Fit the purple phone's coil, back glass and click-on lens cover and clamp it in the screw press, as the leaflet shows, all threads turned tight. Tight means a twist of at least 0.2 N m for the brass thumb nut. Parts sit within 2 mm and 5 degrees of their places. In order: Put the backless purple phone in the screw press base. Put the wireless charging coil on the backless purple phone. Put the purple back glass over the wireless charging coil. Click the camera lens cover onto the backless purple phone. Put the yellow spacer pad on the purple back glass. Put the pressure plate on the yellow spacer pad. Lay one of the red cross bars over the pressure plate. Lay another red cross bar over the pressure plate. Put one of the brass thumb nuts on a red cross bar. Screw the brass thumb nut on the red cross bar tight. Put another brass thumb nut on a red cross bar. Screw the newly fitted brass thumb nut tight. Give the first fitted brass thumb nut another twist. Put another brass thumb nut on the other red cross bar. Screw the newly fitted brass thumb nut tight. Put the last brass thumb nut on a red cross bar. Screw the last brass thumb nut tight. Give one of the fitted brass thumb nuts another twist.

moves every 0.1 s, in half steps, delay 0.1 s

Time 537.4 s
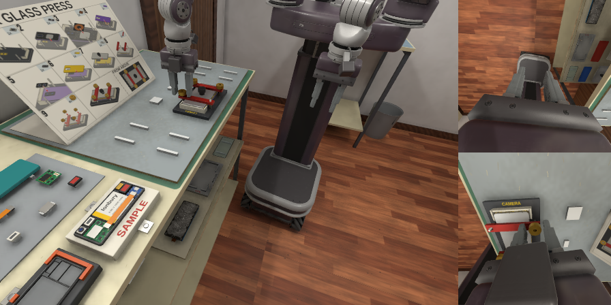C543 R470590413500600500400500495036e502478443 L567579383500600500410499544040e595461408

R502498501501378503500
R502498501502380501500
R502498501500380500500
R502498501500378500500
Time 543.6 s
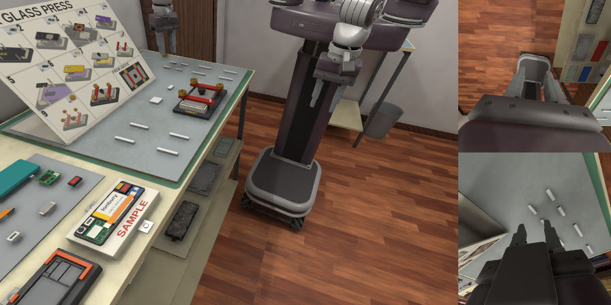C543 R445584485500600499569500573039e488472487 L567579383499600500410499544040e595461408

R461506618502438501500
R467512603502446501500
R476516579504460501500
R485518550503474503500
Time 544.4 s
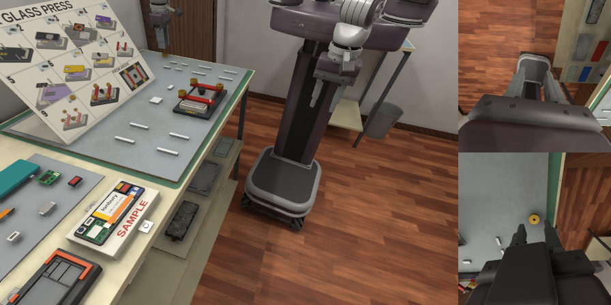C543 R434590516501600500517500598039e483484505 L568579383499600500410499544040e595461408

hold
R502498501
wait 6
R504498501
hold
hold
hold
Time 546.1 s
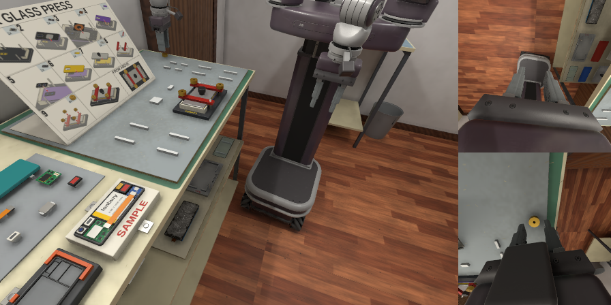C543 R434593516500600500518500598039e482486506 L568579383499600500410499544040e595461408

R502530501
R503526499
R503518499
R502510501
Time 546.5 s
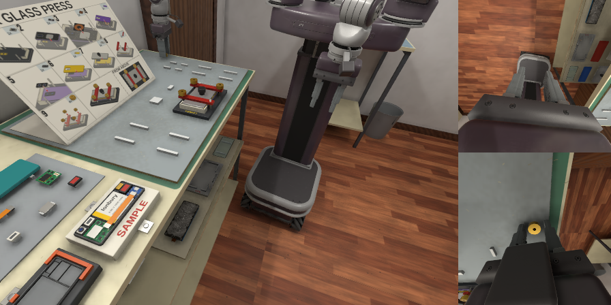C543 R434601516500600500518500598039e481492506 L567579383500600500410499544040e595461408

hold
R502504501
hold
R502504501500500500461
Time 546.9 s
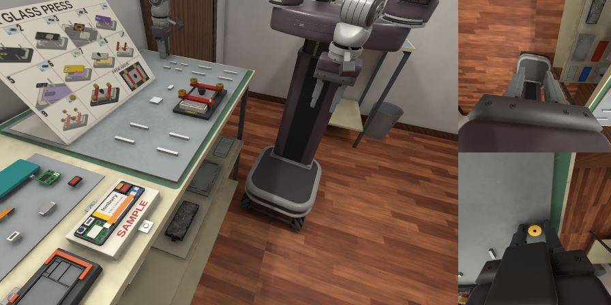C543 R434601516500600500518500598039e480492506 L568579383499600500410499544040e595461408

hold
hold
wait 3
R504496501
R504484501
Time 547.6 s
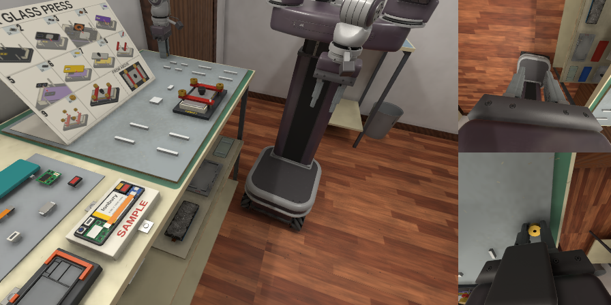C543 R434601516500600500518500598025e480492506 L568579383499600500410499544040e595461408

R502462501
R504444500500498500500
R511438489500490500500
R516440474500478500500
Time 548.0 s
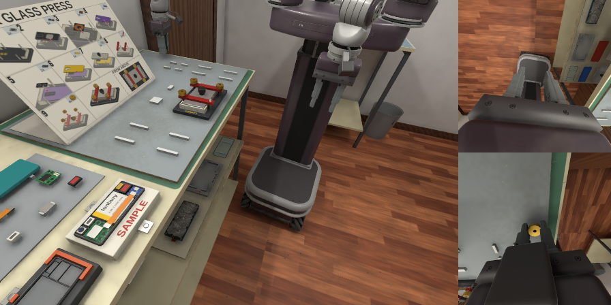C543 R434593516499600500516500599025e483484505 L567579383500600500410499544040e595461408

R528454449500458500500
R542468424501438498500
R552480404501418498500
R560490388499406497500
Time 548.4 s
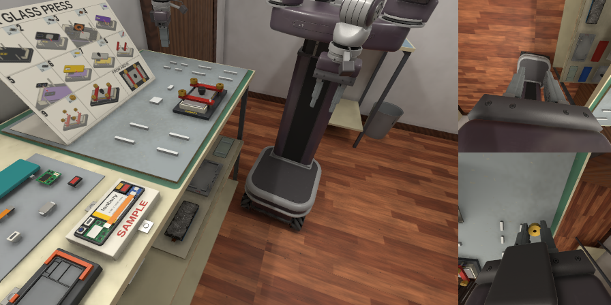C543 R439585506499600500488499599025e486475499 L568579383500600500410499544040e595461408

R564496383499402497500
R565496381500398500500
R565494381498398499500
R565494379498398499500e522478427 Le502500501
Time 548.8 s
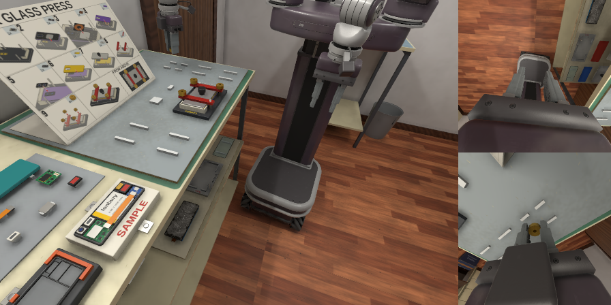C543 R454583479499600501420499560025e494467481 L567579383500600500410499544040e595461408

R565496381498400499500
R565496379500398500500
R565496381501400498500
R565494379499398497500
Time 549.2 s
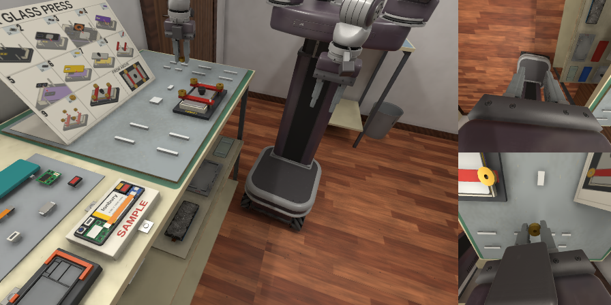C543 R465583457499600500400499499025e498464469 L567579383500600500410499544040e595461408

R567494382498400499500
R567494380498398499500
R565496381498400499500
R564496383498402499500
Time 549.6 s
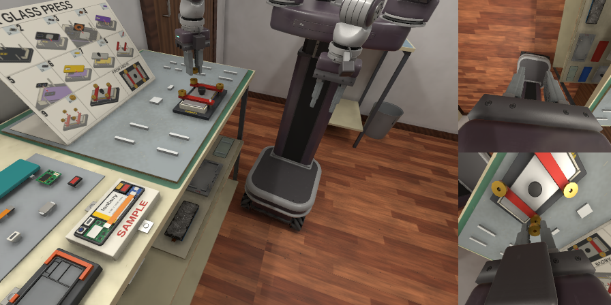C543 R480582429500600501434501425025e509464450 L568579383500600500410499544040e595461408

R556500397498412499500
R547506415498428499500
R533514442498450499500
R520518465498470499500
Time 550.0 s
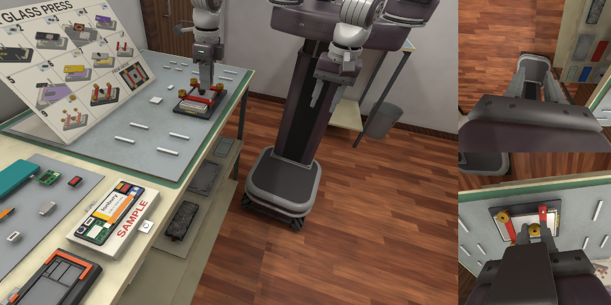C543 R490582411500600501482501402025e514467441 L568579383500600500410499544040e595461408

R510516485498486499500
R503512497
R502504501
hold
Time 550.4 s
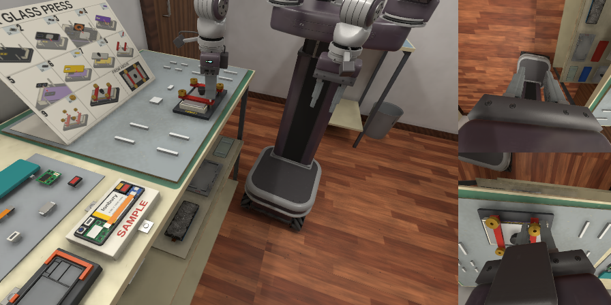C543 R492586406501600500495500400025e515470438 L568579383499600500410499544040e595461408

hold
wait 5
R499500502
R499502504
R499504502
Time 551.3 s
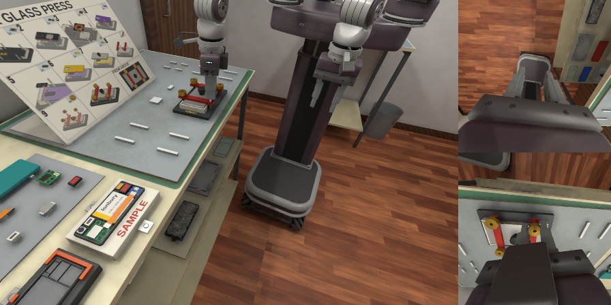C543 R492586406500600500495500400025e515471438 L568579383499600500410499544040e595461408

R499506502
R501508503
R502508501
R502508501
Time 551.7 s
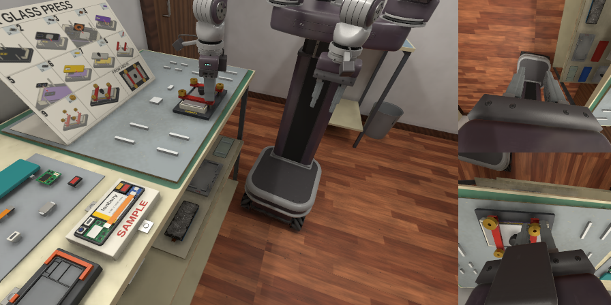C543 R491588406501600500495500400025e514472437 L568579383499600500410499544040e595461408

R502506501
R502504501
R502502501
hold
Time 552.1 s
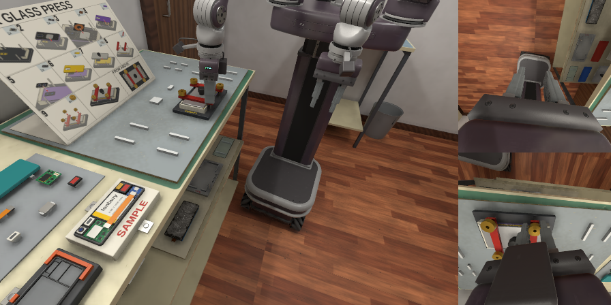C543 R492590406500600500495500400025e514473437 L568579383499600500410499544040e595461408

hold
R501500503500546500500
R501500503500592500500
R501500503500612500500
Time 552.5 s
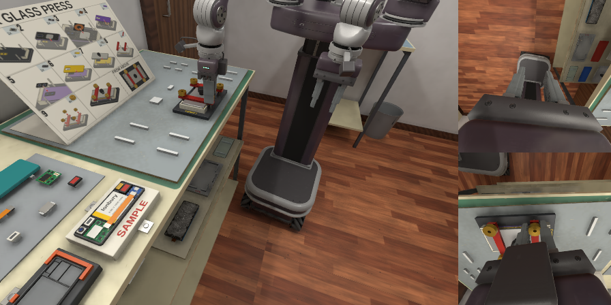C543 R492590406500600500464500407025e514473437 L568579383499600500410499544040e595461408

R503500503498614499500
R503500503498614499500
R503500503500612500500
R503500503500614500500
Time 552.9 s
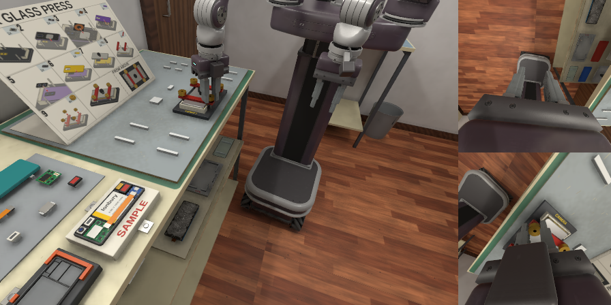C543 R492590406500600500411500454025e514473437 L568579383499600501410499544040e595461408

R503500503498614499500
R504500501498612499500
R504500501499614497500
R504500501499612497500
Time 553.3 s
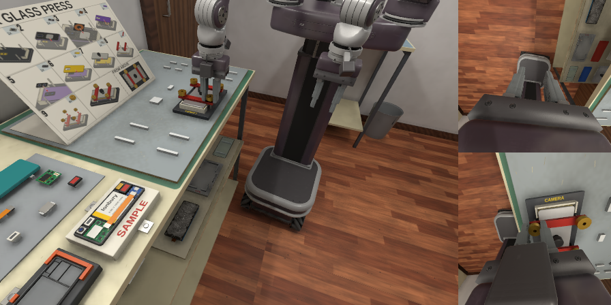C543 R492590406500600500411500546025e514473437 L568579383499600500410499544040e595461408

R504500501499612497500
R504500501499612497500
R504500501498612499500
R504500501498612499500
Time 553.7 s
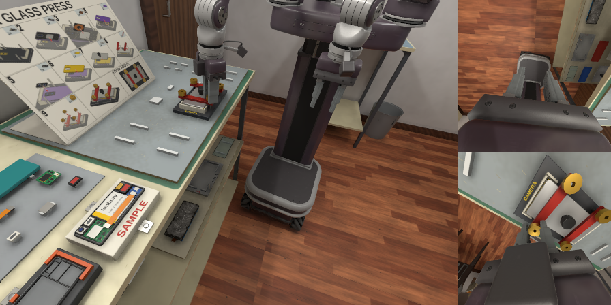C543 R492590406500600501464499593025e514473437 L568579383499600500410499544040e595461408

R504500501496612499500
R504500501496612499500
R504500501498612499500
R504500501498614499500
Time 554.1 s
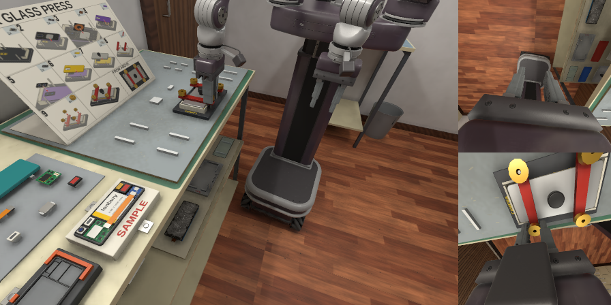C543 R492590406500600500553500585025e514473437 L568579383499600500410499544040e595461408

R504500501498614499500
R502500501498612499500
R502498501498612499500
R502498501498612499500
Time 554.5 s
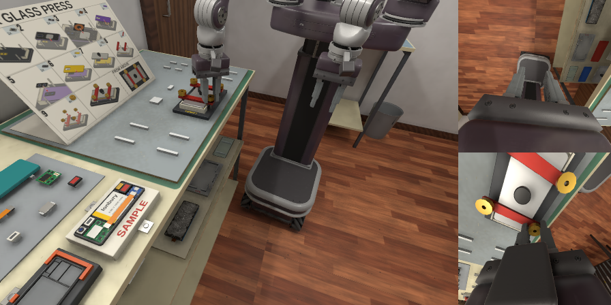C543 R492590406500600500596500527025e514473437 L568579383499600500410499544040e595461408

R502498501498604499500
R502498501500566500500
R502498501500526500500
hold
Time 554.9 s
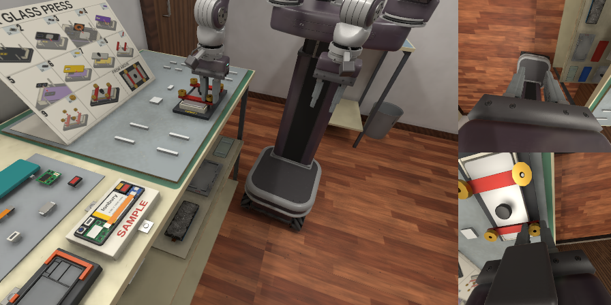C543 R492590406500600500595500467025e514474437 L568579383499600500410499544040e595461408

hold
R504498501500450500512
R504498501500400500500
R501498503500380500500
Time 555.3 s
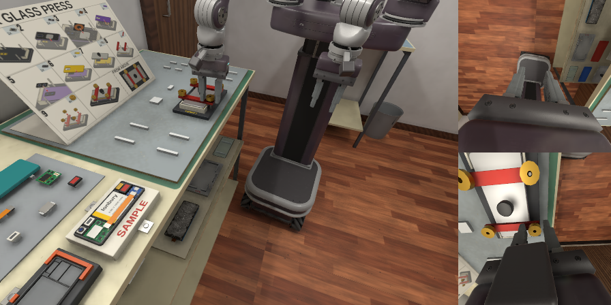C543 R492590406500600500600500502037e514473437 L568579383499600500410499544040e595461408

R501498503500378500500
R502498501499380502500
R502498501499378502500
R502498501502380501500
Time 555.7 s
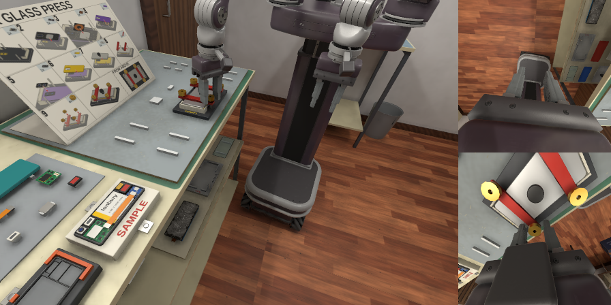C543 R492590406500600500569500572037e514473437 L568579383499600500410499544040e595461408

R502498501502378501500
R502498501500378500500
R502498501500380500500
R501498503501380503500
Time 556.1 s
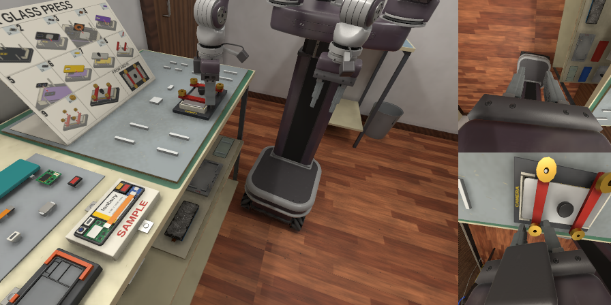C543 R492590406501600500475500597037e514474437 L568579383499600500410499544040e595461408

R501498503501380503500
R504498501500380500500
R502498501500378500500
R502498501501378503500
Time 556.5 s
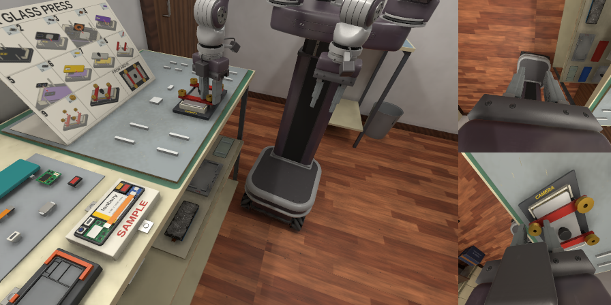C543 R492590406501600500409501541037e514473437 L568579383499600500410499544040e595461408

R502498501501380503500
R502498501500378500500
R502498501500378500500
R501498503501380503500
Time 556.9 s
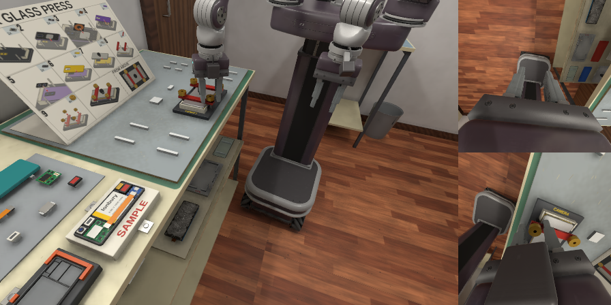C543 R492590406501600500406501465037e514474437 L568579383499600500410499544040e595461408

R503498503501378503500
R504498501500380500500
R502498501500378500500
R502498501499378502500
